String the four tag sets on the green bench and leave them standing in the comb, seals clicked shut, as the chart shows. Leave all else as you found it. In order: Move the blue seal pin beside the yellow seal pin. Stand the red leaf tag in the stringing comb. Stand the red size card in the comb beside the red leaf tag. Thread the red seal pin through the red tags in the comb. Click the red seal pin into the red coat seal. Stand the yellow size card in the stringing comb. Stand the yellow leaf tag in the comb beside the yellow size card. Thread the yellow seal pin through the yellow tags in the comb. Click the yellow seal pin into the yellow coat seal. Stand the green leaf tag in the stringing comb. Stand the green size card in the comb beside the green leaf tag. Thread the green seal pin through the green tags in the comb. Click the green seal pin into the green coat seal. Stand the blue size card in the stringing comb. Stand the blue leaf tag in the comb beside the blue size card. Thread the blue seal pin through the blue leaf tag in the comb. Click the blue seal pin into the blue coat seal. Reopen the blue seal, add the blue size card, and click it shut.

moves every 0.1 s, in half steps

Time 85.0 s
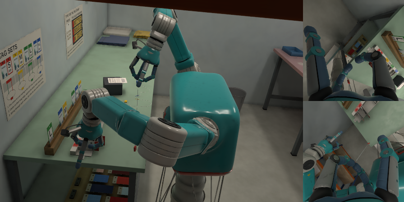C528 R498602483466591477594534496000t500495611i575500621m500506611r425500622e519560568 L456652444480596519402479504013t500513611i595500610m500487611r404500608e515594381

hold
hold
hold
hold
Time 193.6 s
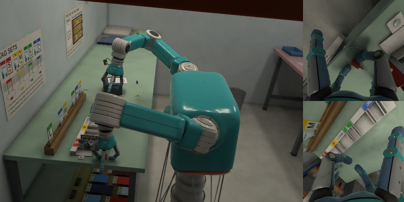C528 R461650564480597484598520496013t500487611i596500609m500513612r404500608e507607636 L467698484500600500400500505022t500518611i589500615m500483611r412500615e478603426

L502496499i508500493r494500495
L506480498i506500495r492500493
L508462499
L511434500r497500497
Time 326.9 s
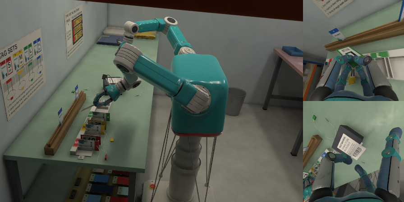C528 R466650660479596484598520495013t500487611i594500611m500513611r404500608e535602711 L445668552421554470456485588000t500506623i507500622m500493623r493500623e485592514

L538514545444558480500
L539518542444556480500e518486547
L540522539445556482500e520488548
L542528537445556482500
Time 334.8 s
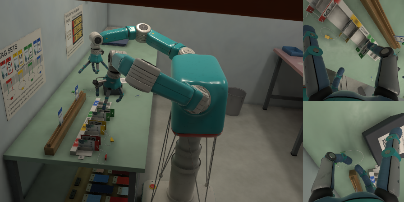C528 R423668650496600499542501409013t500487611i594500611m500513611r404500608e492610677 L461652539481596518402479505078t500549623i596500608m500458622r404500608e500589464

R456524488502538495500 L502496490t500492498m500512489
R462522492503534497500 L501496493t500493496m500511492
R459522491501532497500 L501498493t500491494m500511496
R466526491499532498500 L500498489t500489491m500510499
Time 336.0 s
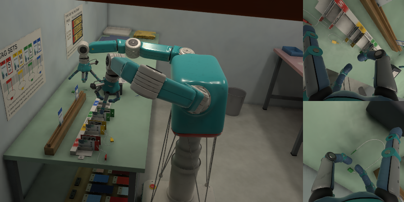C528 R410682647500600500496500400013t500487611i594500611m500513611r404500608e482626654 L461652529481596518402479505020t500520611i596500608m500487611r404500608e505592456

L501498482t500495500
L501496482t500495500
L500496480t500499498i499500501m500503498r500500501
L500498480t500498500i499500500m500501500
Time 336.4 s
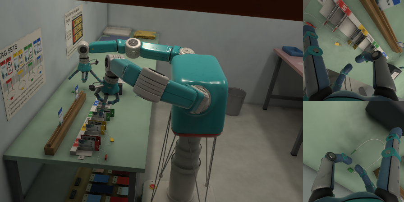C528 R410682647500600500496500400013t500487611i594500611m500513611r404500608e482626654 L460652525481596518402479505014t500515611i596500608m500487611r404500608e508593453

L501498482i499500500m500500501
L501496482i501500499m500499501
L502496480t500499500
L500498480i501500500e513498490
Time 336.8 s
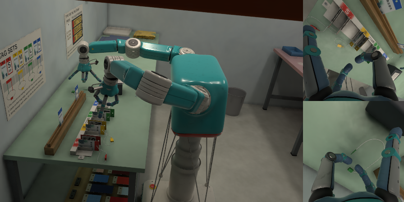C528 R410682647500600500496500400013t500487611i594500611m500513611r404500608e482626654 L460652520481596518402480505013t500514611i597500608m500487611r404500609e510594451

L500498480
L501496482
L500498480
L500496480
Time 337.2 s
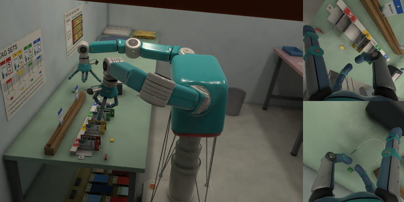C528 R410682647500600500496500400013t500487611i594500611m500513611r404500608e482626654 L460652516481596518402479505013t500513611i596500609m500487611r404500609e513594448

L501496482
L501498482
L500498480
L500496480
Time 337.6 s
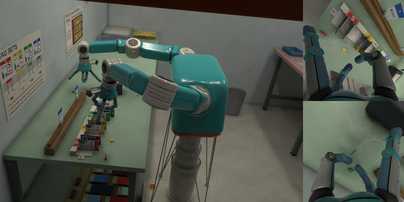C528 R410682647500600500496500400013t500487611i594500611m500513611r404500608e482626654 L460652512481596518402480505013t500513611i596500609m500487611r404500609e515595446

L500496480
L501498482
L501498482
L500496480
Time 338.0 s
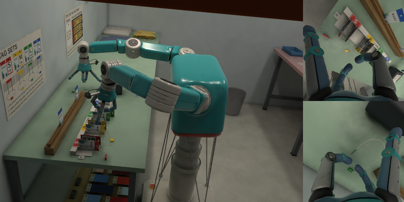C528 R410682647500600500496500400013t500487611i594500611m500513611r404500608e482626654 L460652508481596518402479505013t500513611i596500609m500487611r404500609e518596444

L500496480
L501498482
L500498480
L501496482
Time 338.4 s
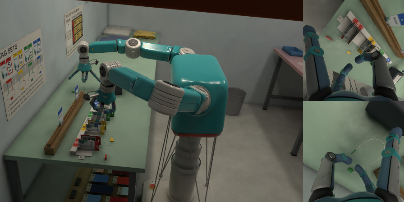C528 R410682647500600500496500400013t500487611i594500611m500513611r404500608e482626654 L459652503481596518402480505013t500513611i596500609m500487611r404500609e520597442

L501496487
L501496493
hold
L502498499
hold
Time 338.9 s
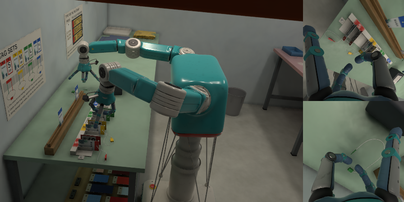C528 R410682647500600500496500400013t500487611i594500611m500513611r404500608e482626654 L459652502481596518402480505013t500513611i596500609m500487611r404500609e521598441

hold
R506530500
R511560500
R510558502
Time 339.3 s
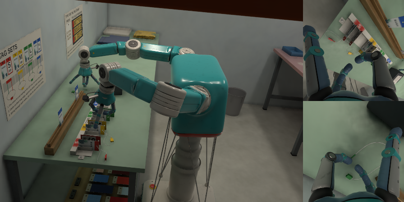C528 R411689647500600500496500400013t500487611i594500611m500513611r404500608e482628656 L459652501481596518402480505013t500513611i596500609m500487611r404500609e521598441

R507542501
R506528498
R504518498
hold
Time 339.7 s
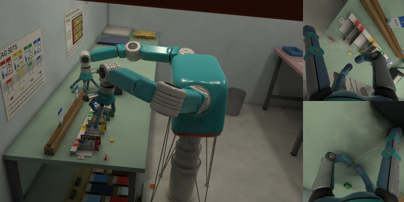C528 R412696647500600500496500400013t500487611i594500611m500513611r404500608e482632657 L459652502481596518402480505013t500513611i596500609m500487611r404500609e521598441

hold
R501496502
hold
hold
hold
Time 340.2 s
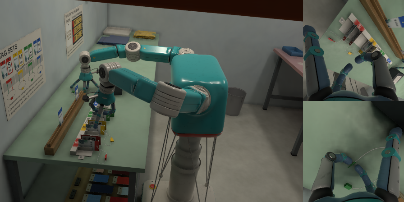C528 R412696647500600500496500400013t500487611i594500611m500513611r404500608e482632657 L459652502481596518402480505013t500513611i596500609m500487611r404500609e521598441

R502498499
hold
R502500499
hold
R503500501
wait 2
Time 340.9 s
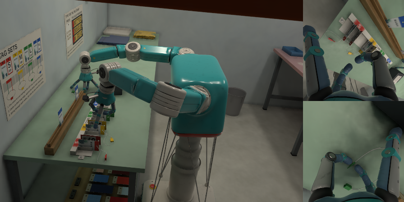C528 R412697647500600500496500400013t500487611i594500611m500513611r404500608e482632657 L459652501481596518402480505013t500513611i596500609m500487611r404500609e521598441

Rt500504500i502500498m500496500
hold
Rt500504500m500496500
Rt500504501m500496501
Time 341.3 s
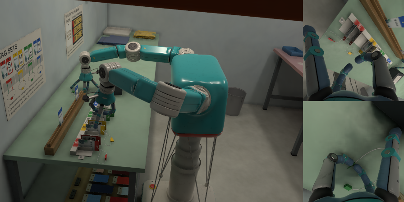C528 R412697647500600500496500400005t500491611i593500611m500509610r404500608e482632657 L459652501481596518402480505013t500513611i596500609m500487611r404500609e521598441

Rt500504501m500496501
Rt500504501m500496501
Rt500500499m500499500
Rt500502498i502500498m500497497r501500501
Rt500503497i500500499m500495496r504500503
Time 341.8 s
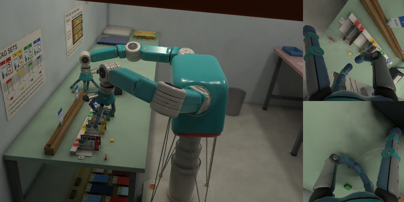C528 R412697647500600500496500400000t500493611i593500611m500507611r404500608e482632657 L459652501481596518402480505013t500513611i596500609m500487611r404500609e521598441

Ri499500501r505500504
Ri498500501r505500504
Ri499500501r505500504
hold
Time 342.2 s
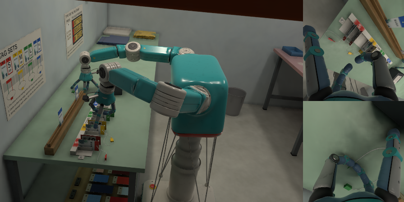C528 R412697647500600500496500400000t500494610i591500613m500507610r406500610e482632657 L459652501481596518402480505013t500513611i596500609m500487611r404500609e521598441

R502494499i496500503r505500504
R502476499i498500501r505500504
R499454498499498503500
R490422491499492509500t500504498i498500502m500494496r506500504
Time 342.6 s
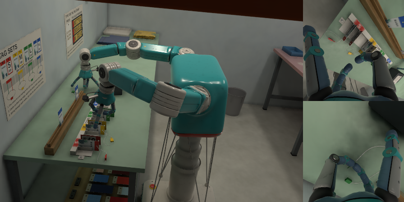C528 R411690647499600500497500400000t500494611i589500614m500506611r411500614e483629659 L459652502481596518402480505013t500513611i596500609m500487611r404500609e521598441

R480396484501486517500t500504497i494500504m500493495r506500504
R464378472503476527500
R452368464504468535500t500505496m500491494r506500503
R448364459506466539500i496500503r506500503
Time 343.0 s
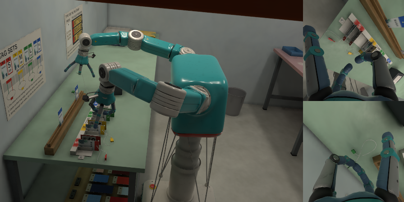C528 R402663640476597500516504401000t500494611i583500618m500506611r418500618e484615659 L459652501481596518402480505013t500513611i596500609m500487611r404500609e521598441

R449364461508466540500i495500502r506500503
R459368470509464537500i497500502r505500502
R474372480510466535500i499500500r504500502
R489374489511468530500i498500501
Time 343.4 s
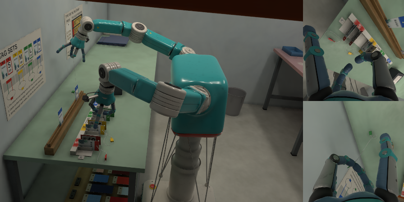C528 R394634634451587497538519410000t500494611i580500620m500506611r423500621e487603657 L459652502481596518402480505013t500513611i596500609m500487611r404500609e521598441

R501374493512468528500i499500500
R512374488513468525500i498500501r501500501
R520374481513468521500
R527374471513468516500i497500501
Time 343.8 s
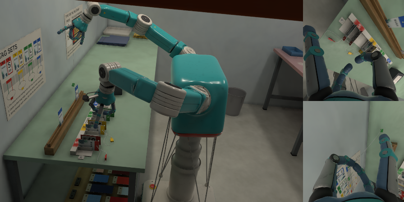C528 R396610631439579493552534422000t500494611i578500621m500506611r424500622e493592659 L459652502481596518402480505013t500513611i596500609m500487611r404500609e521598441

R534376462514468512500
R543382452514470507500
R549396442513472505500
R558428432510478502500
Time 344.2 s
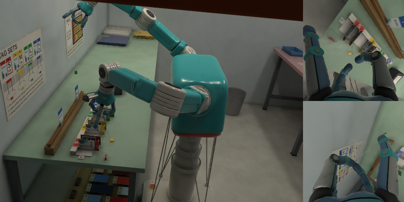C528 R405585621436575486566545440000t500494611i576500622m500506611r425500622e497582650 L459652501481596518402480505013t500513611i596500609m500487611r404500609e521598441

R567462426506482500500
R573482417504486500500
R580488407504488498500
R584492401504486498500
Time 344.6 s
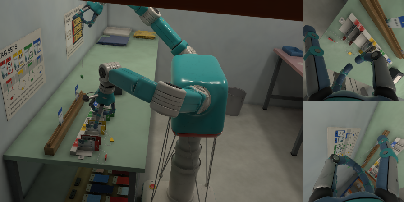C528 R423580600438576482573548451000t500494611i576500622m500506611r425500622e503575651 L459652502481596518402480505013t500513611i596500609m500487611r404500609e521598441

R586496401504486498500e523470484
R587496403503488497500
R586496401503488497500
R585496399503486497500
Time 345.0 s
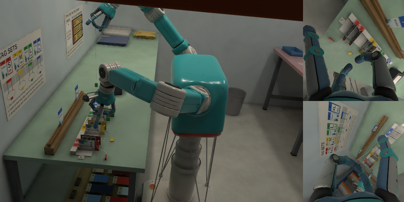C528 R440580580441578478578548459000t500494611i576500622m500506611r425500622e508570646 L459652501481596518402480505013t500513611i596500609m500487611r404500609e521598441

R586496401502486495500
R586496401502488495500
R586496401502488495500
R586496401502486495500
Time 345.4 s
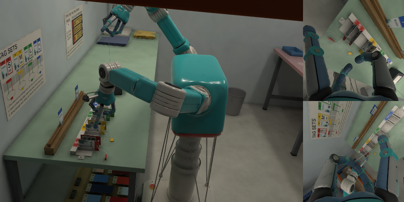C528 R461580555447581474584545469000t500494611i576500622m500506611r425500622e512566633 L459652501481596518402480505013t500513611i596500609m500487611r404500609e521598441

R583496404502486495500
R576496413502486495500
R569496421502486495500
R560496431502488495500
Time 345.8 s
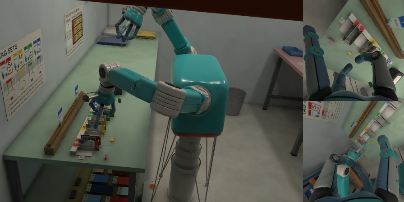C528 R477580537453583471588542479000t500494611i576500622m500506611r425500622e518566618 L459652502481596518402480505013t500513611i596500609m500487611r404500609e521598441

R552496439500488494500
R544496449500486494500
R537498458500486494500
R528502469500488494500
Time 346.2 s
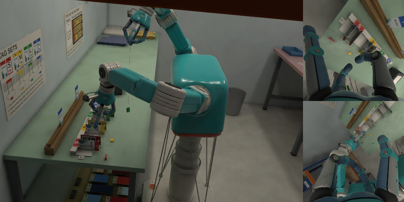C528 R486580527459585467591538487000t500494611i576500622m500506611r425500622e523568607 L459652501481596518402480505013t500513611i596500609m500487611r404500609e521598441

R522504475500488494500
R513504486500488496500
R506506493500490496500
R502504499498494496500
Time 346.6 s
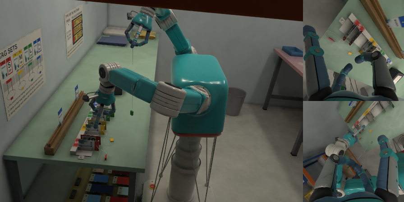C528 R489582523467587464594534496000t500494611i576500622m500506611r425500622e523570604 L459652501481596518402480505013t500513611i596500609m500487611r404500609e521598441

hold
hold
hold
hold
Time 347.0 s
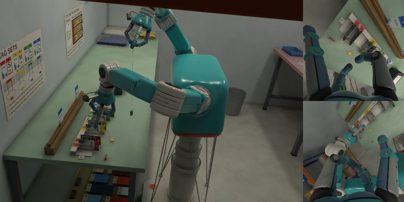C528 R489582523467587463594534496000t500494611i576500622m500506611r425500622e522570605 L459652501481596518402480505013t500513611i596500609m500487611r404500609e521598441

hold
hold
hold
hold
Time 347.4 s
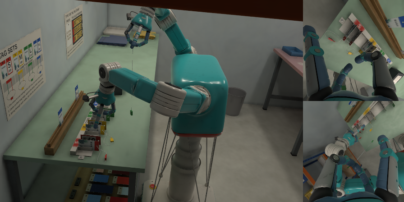C528 R489582523467587463594534496000t500494611i576500622m500506611r425500622e522570605 L459652501481596518402480505013t500513611i596500609m500487611r404500609e521598441

hold
hold
hold
hold
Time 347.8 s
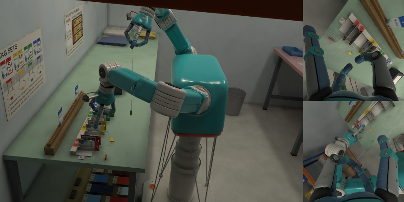C528 R489582523467587463594534496000t500494611i576500622m500506611r425500622e522570605 L459652501481596518402480505013t500513611i596500609m500487611r404500609e521598441

hold
hold
hold
hold
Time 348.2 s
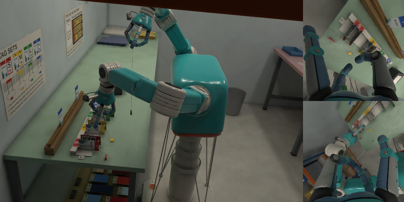C528 R489582523467587463594534496000t500494611i576500622m500506611r425500622e522570605 L459652501481596518402480505013t500513611i596500609m500487611r404500609e521598441

hold
hold
hold
hold
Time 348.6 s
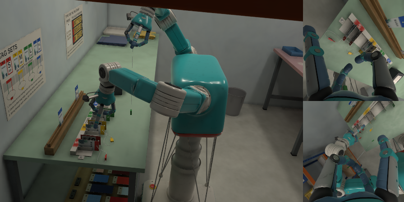C528 R489582523467587463594534496000t500494611i576500622m500506611r425500622e522570605 L459652501481596518402480505013t500513611i596500609m500487611r404500609e521598441

hold
hold
hold
R502500499
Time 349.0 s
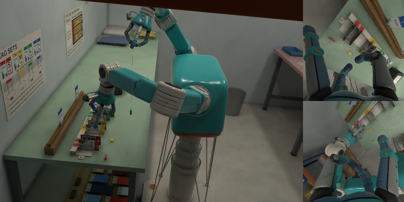C528 R489582523467587463594534496000t500494611i576500622m500506611r425500622e522570605 L459652501481596518402480505013t500513611i596500609m500487611r404500609e521598441

R502520499
R502546499
R501570502
R501584502
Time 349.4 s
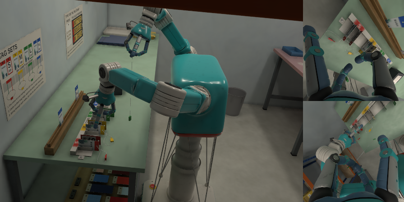C528 R489594523467587463594534495000t500494611i576500622m500506611r425500622e517570610 L459652502481596518402480505013t500513611i596500609m500487611r404500609e521598441

R503590501
R502590499
R502590499e479512513
R503590503
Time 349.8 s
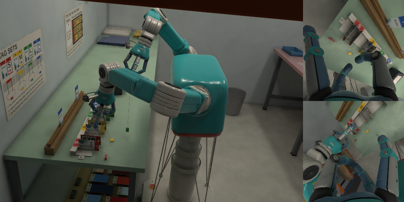C528 R489615523467587463594534495000t500494611i576500622m500506611r425500622e511573615 L459652501481596518402480505013t500513611i596500609m500487611r404500609e521598441

R497578519503498501500
R490564539
R484542559502500499500
R480522571504500498500
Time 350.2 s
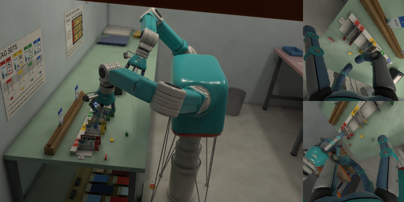C528 R487627531467587464594534497000t500494611i576500622m500506611r425500622e506575622 L459652501481596518402480505013t500513611i596500609m500487611r404500609e521598441

R478514577504500498500
R478514577504500498500
R476514577504500498500
R477514575504500498500
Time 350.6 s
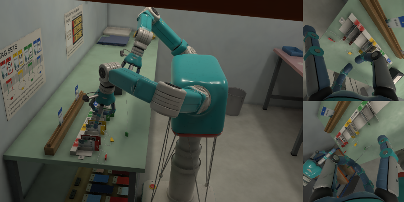C528 R481631548468588466594533497000t500494611i576500622m500506611r425500622e502576638 L459652501481596518402480505013t500513611i596500609m500487611r404500609e521598441

R482512566
R486510558504500498500
R484508555
R484508555504500498500
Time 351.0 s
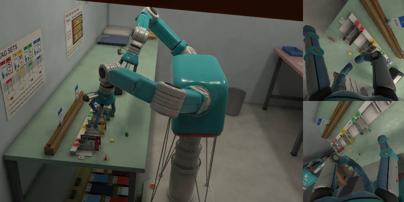C528 R476634563469589468595532498000t500494611i576500622m500506611r425500622e501578650 L459652501481596518402480505013t500513611i596500609m500487611r404500609e521598441

R484508555
R486510554502500499500
R486508554502500499500
R486508554504500498500
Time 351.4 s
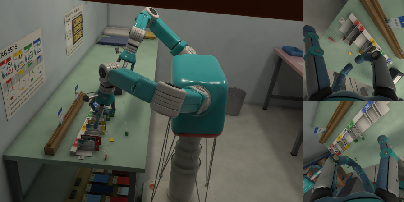C528 R473637576469590470595532499000t500494611i576500622m500506611r425500622e501581661 L459652502481596518402480505013t500513611i596500609m500487611r404500609e521598441

R490506543
R493508529504500498500
R495530513509498496500
R496560502517498493500e479512472
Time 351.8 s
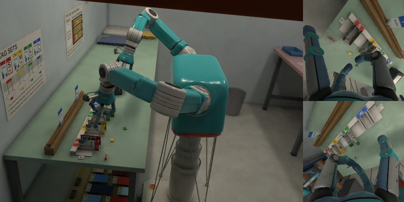C528 R471640581471592473595530500000t500494611i576500622m500506611r425500622e501583666 L459652502481596518402479505013t500513611i596500609m500487611r404500609e521598441

R497590497524498490500e468520450
R496608495528496488500e461532438
R492618491524496490500
R486620487517498493500
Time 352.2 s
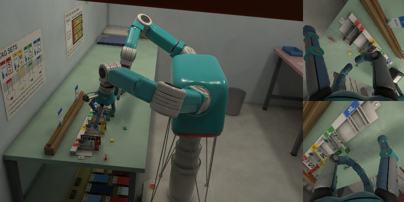C528 R469664580479597490597522508000t500494611i576500622m500506611r425500622e492590653 L459652501481596518402480505013t500513611i596500609m500487611r404500609e521598441

R483616485513500495500
R483606485512500497500
R487576486508498499500
R493544490504498498500
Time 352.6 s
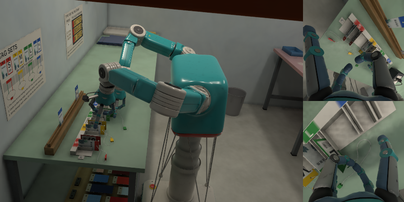C528 R465687577483599498598517510000t500494611i576500622m500506611r425500622e486603642 L459652501481596518402480505013t500513611i596500609m500487611r404500609e521598441

R498518494
hold
hold
hold
R498496501t500508494i501500500m500488490r499500499
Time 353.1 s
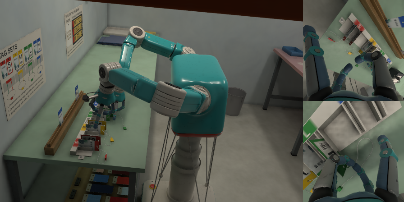C528 R465689576483599499598517510000t500494611i576500622m500506611r425500622e485605641 L459652502481596518402480505013t500513611i596500609m500487611r404500609e521598441

R496498500t500510492m500486487
R493498499m500485487
R492498497t500511491i499500500r500500501
R494498496r501500501
